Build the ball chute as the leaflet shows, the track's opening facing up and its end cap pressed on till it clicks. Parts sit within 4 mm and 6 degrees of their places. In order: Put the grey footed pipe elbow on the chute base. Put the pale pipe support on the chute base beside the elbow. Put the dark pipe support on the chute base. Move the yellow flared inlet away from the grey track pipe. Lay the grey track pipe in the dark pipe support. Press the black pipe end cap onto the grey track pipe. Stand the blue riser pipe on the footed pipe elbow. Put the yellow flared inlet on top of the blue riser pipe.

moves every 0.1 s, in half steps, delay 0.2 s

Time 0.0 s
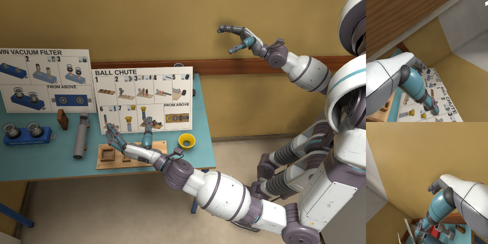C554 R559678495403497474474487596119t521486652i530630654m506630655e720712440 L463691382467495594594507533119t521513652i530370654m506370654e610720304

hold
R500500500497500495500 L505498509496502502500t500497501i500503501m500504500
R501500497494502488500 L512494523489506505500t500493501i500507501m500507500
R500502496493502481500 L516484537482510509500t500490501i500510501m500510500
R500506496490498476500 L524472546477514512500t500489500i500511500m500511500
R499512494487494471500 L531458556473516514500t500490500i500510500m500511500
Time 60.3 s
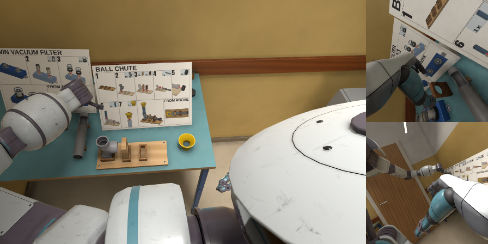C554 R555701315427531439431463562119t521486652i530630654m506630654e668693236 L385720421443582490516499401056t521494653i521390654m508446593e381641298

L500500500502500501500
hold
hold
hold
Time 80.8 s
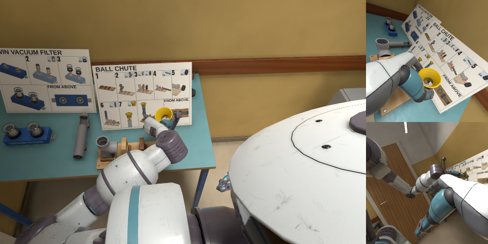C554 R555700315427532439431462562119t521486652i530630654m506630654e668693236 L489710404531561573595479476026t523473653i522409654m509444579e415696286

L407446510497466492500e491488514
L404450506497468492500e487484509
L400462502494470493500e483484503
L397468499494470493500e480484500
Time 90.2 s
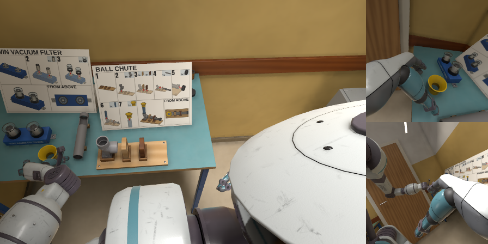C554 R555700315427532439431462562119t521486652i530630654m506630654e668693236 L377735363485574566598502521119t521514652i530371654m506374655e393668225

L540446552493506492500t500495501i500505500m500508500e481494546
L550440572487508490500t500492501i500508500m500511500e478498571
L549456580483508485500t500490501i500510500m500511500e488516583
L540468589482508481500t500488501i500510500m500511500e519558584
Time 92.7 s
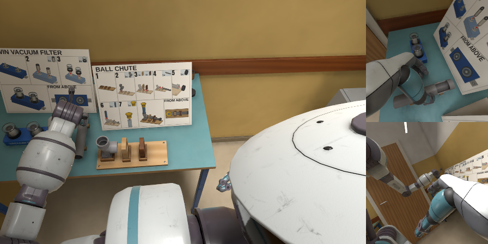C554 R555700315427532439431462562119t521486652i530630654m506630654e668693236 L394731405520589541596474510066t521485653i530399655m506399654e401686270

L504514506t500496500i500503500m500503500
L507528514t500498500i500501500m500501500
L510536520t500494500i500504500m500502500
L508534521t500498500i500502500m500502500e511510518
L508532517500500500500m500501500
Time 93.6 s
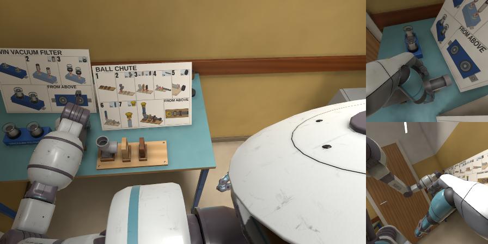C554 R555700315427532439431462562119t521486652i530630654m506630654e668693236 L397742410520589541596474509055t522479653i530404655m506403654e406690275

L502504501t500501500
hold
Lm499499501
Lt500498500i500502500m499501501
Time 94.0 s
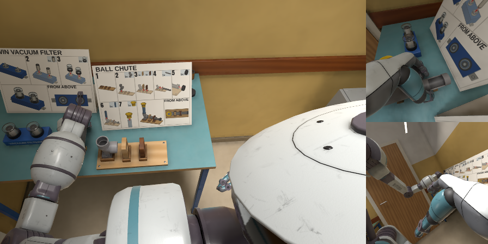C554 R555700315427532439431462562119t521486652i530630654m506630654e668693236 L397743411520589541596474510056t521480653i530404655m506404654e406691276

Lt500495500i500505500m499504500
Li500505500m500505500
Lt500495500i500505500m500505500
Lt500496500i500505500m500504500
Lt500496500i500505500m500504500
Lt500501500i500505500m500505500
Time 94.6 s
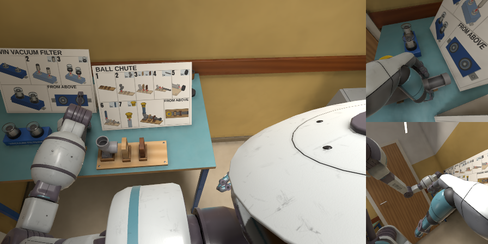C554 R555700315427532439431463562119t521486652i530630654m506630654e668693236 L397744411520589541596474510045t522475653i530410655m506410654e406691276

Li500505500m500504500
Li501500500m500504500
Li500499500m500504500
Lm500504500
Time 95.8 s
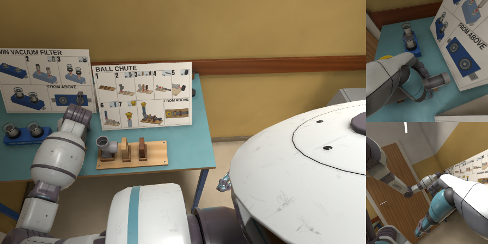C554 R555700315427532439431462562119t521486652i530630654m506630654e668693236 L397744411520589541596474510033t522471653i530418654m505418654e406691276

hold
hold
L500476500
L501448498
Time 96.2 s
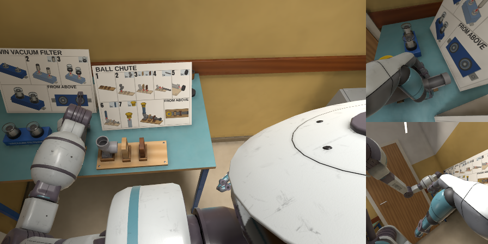C554 R555700315427532439431462562119t521486652i530630654m506630654e668693236 L397744411520589541596474510033t522472653i530419654m506419654e406691276

L503424497500508504500e473472496
L509416491498518508500e463462489
L520408481499524511500e458456481
L535408472497530512500e457454474
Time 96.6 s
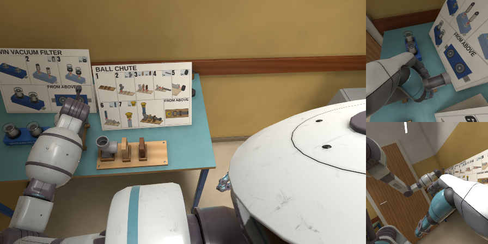C554 R555700315427532439431462562119t521486652i530630654m506630654e668693236 L398729410520589541597477504033t521472653i530419654m506419655e401686275

L552416469497534512500e461454475
L565424469496536509500e465456480
L578440470494536508500e473464487
L587452474492538507500e481474498
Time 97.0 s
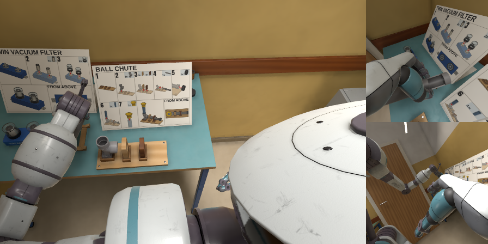C554 R555700315427532439431462562119t521486652i530630654m506630654e668693236 L409711403520592535597486481033t521472653i530419654m506419655e393676270

L598464479493538506500e490484508
L601470483493536506500e496492518
L605480487491534505500e504504529
L608488491492534503500e513512535
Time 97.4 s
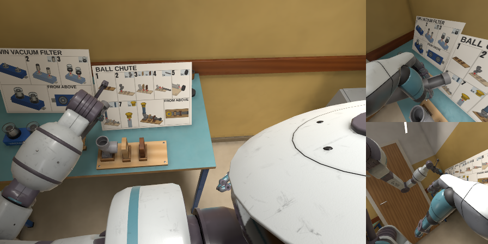C554 R555700315427532439431463562119t521486652i530630654m506630654e668693236 L429703397522594525589490456033t521472653i530419654m506419655e390673271

L608494495493534501500e519518540
L607500497493532501500e524524544
L607508497493532501500e529528547
L609512498493532501500e534530546
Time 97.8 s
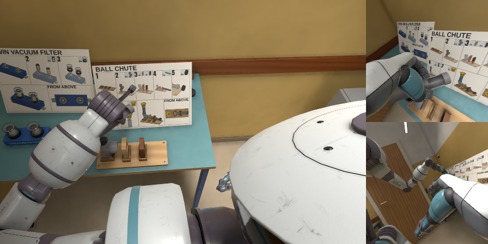C554 R555700315427532439431463562119t521486652i530630654m506630654e668693236 L452701395524596514576490436033t521472653i530419654m506419655e394676279

L606516499493530501500e537530548
L606522501493528501500e540530547
L604530500494528499500e543532544
L602530499494530499500e543530540
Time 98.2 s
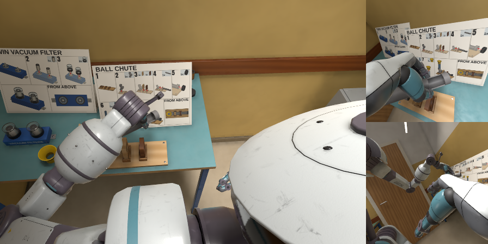C554 R555700315427532439431463562119t521486652i530630654m506630654e668693236 L475705394525597503560487421033t521472653i530419654m506419655e403683290

L601540496493530497500t502477494m500510496e543530535
L598542497495528497500e543528531
L594554493493530497500
L587558492494530495500
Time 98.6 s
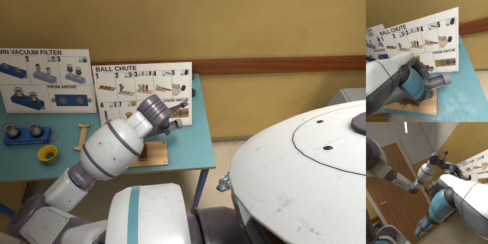C554 R555700315427532439431463562119t521486652i530630654m506630654e668693236 L497713392525597493542483411033t522472653i530419654m506419654e413690298

L573568490494530493500
L554572488495528491500
L526568488496522489500
L501562487498516490500
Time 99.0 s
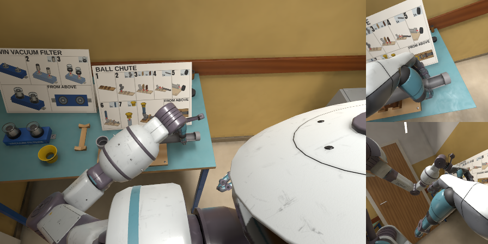C554 R555700315427532439431463562119t521486652i530630654m506630654e668693236 L513727390526595483520477405032t522472653i530418654m506419654e419695299

L484546492499508493500e478494472
L480530495499502493500
L485514500
L494506499
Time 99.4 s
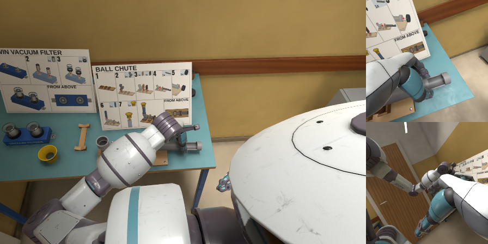C554 R555700315427532439431463562119t521486652i530630654m506630654e668693236 L512737388530593479511475404032t522472653i530418654m506419654e416694294

hold
hold
hold
hold
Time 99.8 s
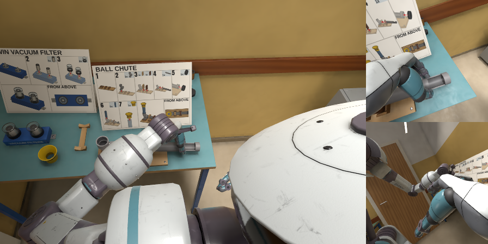C554 R555700315427532439431462562119t521486652i530630654m506630654e668693236 L512738388531593479511474404032t522472653i530418654m506419654e416694293

hold
L500498500
hold
L500498500
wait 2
L498498499
L494496499501500503500
L490496498
L488498497
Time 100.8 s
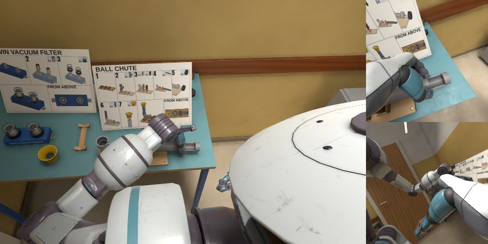C554 R555700315427532439431462562119t521486652i530630654m506630654e668693236 L511738387531593479511475404032t522472653i530418654m506419654e415694293

L487498499
L487498499
L489498499499500502500
L490498498
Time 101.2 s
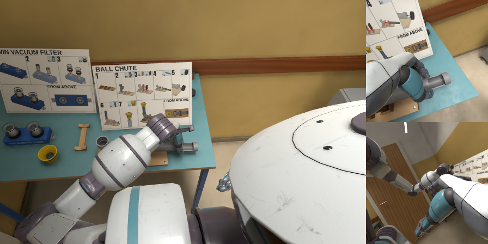C554 R555700315427532439431462562119t521486652i530630654m506630654e668693236 L509737387530593479512475404032t522472653i530418654m506419654e413693292

L489498499
L487500499
L487498499
L488498497
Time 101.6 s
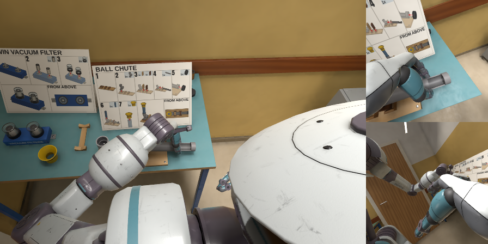C554 R555700315427532439431462562119t521486652i530630654m506630654e668693236 L506737387529593479512475404032t522472653i530418654m506419654e412692291

L489498499
L489498499
L489498499
L490498498
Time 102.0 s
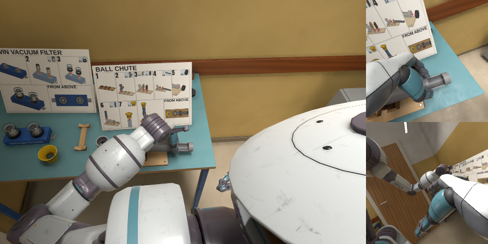C554 R555700315427532439431462562119t521486652i530630654m506630654e668693236 L504737387529593479512475404032t522472653i530418654m506419654e410691290

L489498499
L487498499
L487500499
L487500499
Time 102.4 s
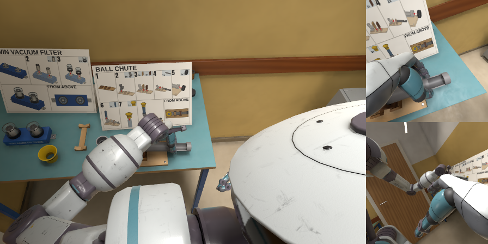C554 R555700315427532439431462562119t521486652i530630654m506630654e668693236 L502736386529593479512475404032t522472653i530418654m506419654e409690289

L489498499
L489498499
L490498498
L488498497
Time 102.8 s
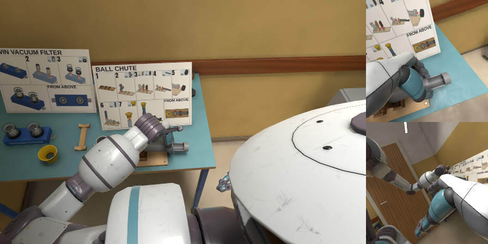C554 R555700315427532439431462562119t521486652i530630654m506630654e668693236 L499736386529593479512475404032t522472653i530418654m506419654e407688287

L487498499
L487498500
L488498501
L489498499
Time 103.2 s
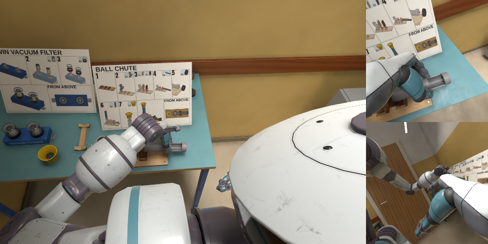C554 R555700315427532439431462562119t521486652i530630654m506630654e668693236 L497736386529593479512475404032t522472653i530418654m506419654e405687286

L490498498
L490498498
L490498498
L494500499
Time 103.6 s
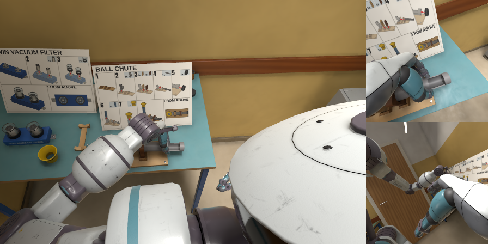C554 R555700315427532439431462562119t521486652i530630654m506630654e668693236 L494736386529593479512475404032t522472653i530418654m506419654e404686285

hold
L500500500
hold
L498498499
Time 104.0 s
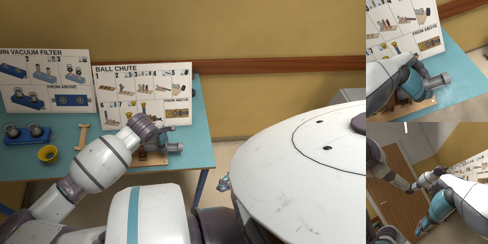C554 R555700315427532439431462562119t521486652i530630654m506630654e668693236 L493736386529593479512475404032t522472653i530418654m506419654e403686285

L494498499
L489498499
L487500499
L489500499
L489498499
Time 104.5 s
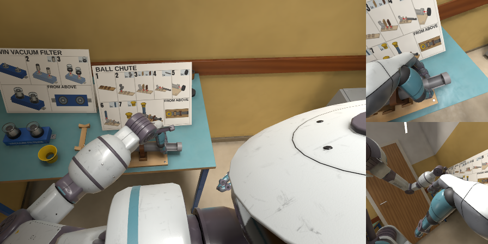C554 R555700315427532439431462562119t521486652i530630654m506630654e668693236 L492735385529593479512475404032t522472653i530418654m506419654e402685284

L489498499
L487498499
L487498499
L487498499
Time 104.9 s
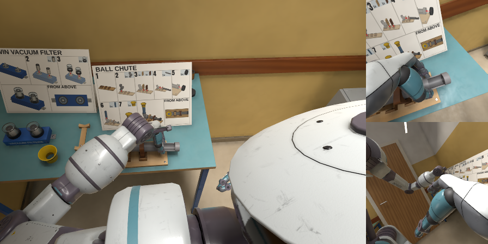C554 R555700315427532439431462562119t521486652i530630654m506630654e668693236 L489735385529593479512475404032t522472653i530418654m506419654e401683283

L490498498
L490498498
L489498499
L487498499e488488497
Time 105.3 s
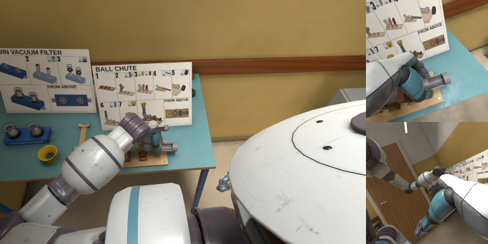C554 R555700315427532439431462562119t521486652i530630654m506630654e668693236 L487735385529593479512475404032t522472653i530418654m506419654e399682282

L487498499e488486497
L487498499
L489498499
L490500498t503478495m501511496
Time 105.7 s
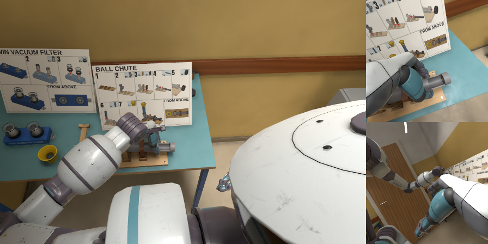C554 R555700315427532439431462562119t521486652i530630654m506630654e668693236 L484735385529593479512475404032t522472653i530418654m506419654e397679281

L489498499
L489498499
L489498499
L489498499
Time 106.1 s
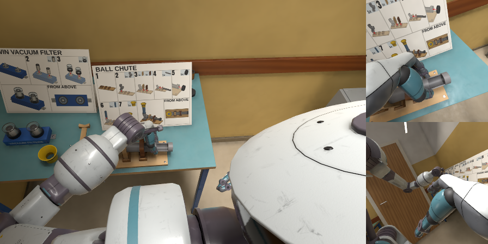C554 R555700315427532439431462562119t521486652i530630654m506630654e668693236 L482734384529593479512475404033t523472653i530418654m506419654e396678280

L490498498
L490498498
L492498498501500498500
L491498500
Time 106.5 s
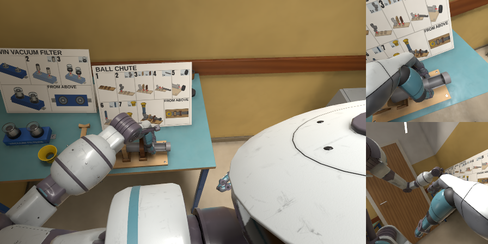C554 R555700315427532439431462562119t521486652i530630654m506630654e668693236 L480734384529593479512475404033t523472653i530419654m507419654e395677279

L489498499
L492498498
L494500499
L494500499
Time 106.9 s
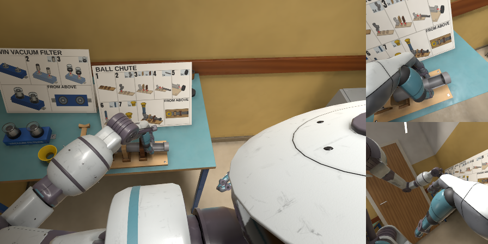C554 R555700315427532439431462562119t521486652i530630654m506630654e668693236 L478734384530593479512475404032t523472653i530419654m507419654e394676278

hold
hold
Lt500481496i499510497m500509496
Lt500492499i500504499m500504499
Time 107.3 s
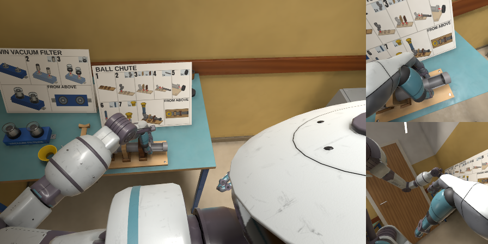C554 R555700315427532439431462562119t521486652i530630654m506630654e668693236 L477734384530593479511475404033t523472653i530419654m507419654e393675277

Lt500501500i500499500m500499500
L498500499
Li500499500m500499500
Lt501500500i500499500m500499500
Lt500502500i500498500m500498500
Lt500505500i500492500m500492500
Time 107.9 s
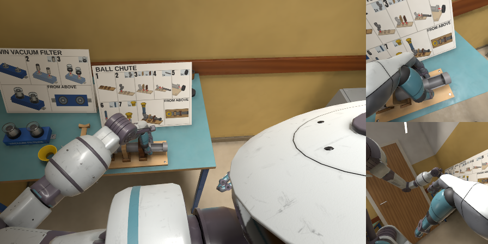C554 R555700315427532439431462562119t521486652i530630654m506630654e668693236 L477734384530593479511475404037t522474653i530417654m507418655e393675277

Lt499509500i500489500m499488499
Lt499509500i500488500m499482499
Lt499506500m498484499
Lt500501500m499490499
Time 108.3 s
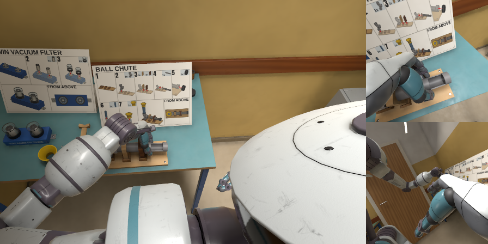C554 R555700315427532439431462562119t521486652i530630654m506630654e668693236 L477734384530593479512475404052t522480653i530408654m507408654e393675277

Lt500499500m500501500
Li500499500m500505501
hold
hold
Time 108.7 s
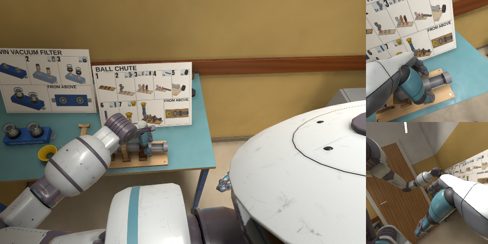C554 R555700315427532439431462562119t521486652i530630654m506630654e668693236 L476734384530593479512475404062t522483653i530402654m506398654e393675277

hold
Ri498500500m500484500
Ri495500500m500453488
Ri493500499m502431461
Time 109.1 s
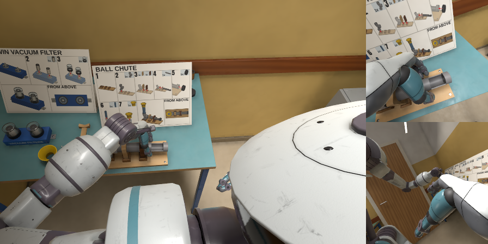C554 R555700315427532439431462562119t521486652i530630654m506627655e668693236 L477734384530593479512475404061t521483653i530402654m505401655e393675277

Ri494500499m503443442
Rm503471452
hold
Rm500498492
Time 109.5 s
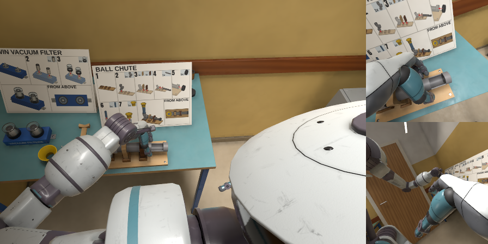C554 R555700315427532439431463562086t521486652i522629653m508556601e668693236 L477734384530593479512475404061t521483653i530402654m505401655e393675277

hold
hold
R499500526498504499500t500501500i499493502 L494478504
R498506552496510498500t500504501i499488502 L486456507
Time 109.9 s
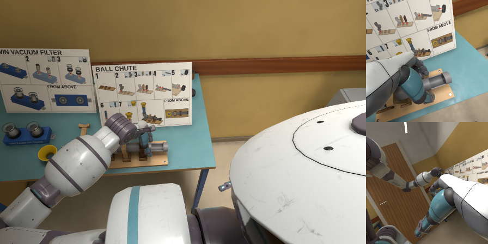C554 R555700315427532439431462562085t521486652i522629653m508554593e668693236 L477734384530593479512475404061t521483653i530402654m505401655e393675277

R497512573495516497500t500507502i500486502 L480438510
R494518583494518495500t500510501i500487500 L478430510500498500500
R495520592494520493500t500511501i500489500 L476418504500490500500
R494522599494520493500t500511500i500496500 L478416496501482498500
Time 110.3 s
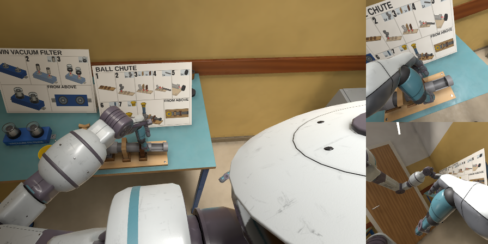C554 R554702329423531445437467570071t522493654i522614655m508554593e666698243 L473722386530593480512476404061t521483653i530402654m505401655e390670279

R494524603494520493500t500510499i500496500 L483422485501476498500
R493526605494520493500t500510500i500497500 L488436473500474500500
R491526604493520490500t499501500i500495500 L490452469500476500500
R491526604495520491500t500510501i501485500m500500497 L491462472502480501500
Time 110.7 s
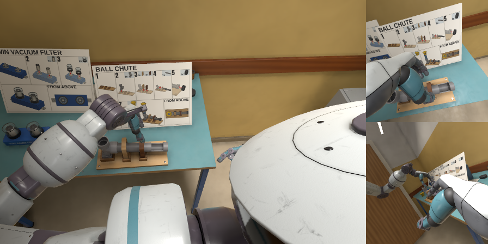C554 R553708352417532454445473579054t522506653i521607655m508554593e662703256 L469705383533593486528476407061t521483653i530402654m505401655e386663276

R491526604495520491500t500501500i500499500m500501500 L493474477502484501500e486478487
R491528604495520491500t500505500i500497500m500501500 L495484482500490500500
R491528604495520491500t500499499i500508500m500500502 L497492492500494500500
R491526604495520491500i500504500 L499496497
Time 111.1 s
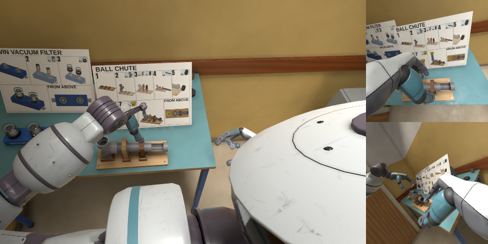C554 R551714374414535463455480587047t522511654i522601655m508555592e658707270 L467699378534594492540478411061t521483653i530402654m505401655e383659273

R491528604495520491500
R490528603497520492500t500499500
R490528603497518492500
R490526603495518491500
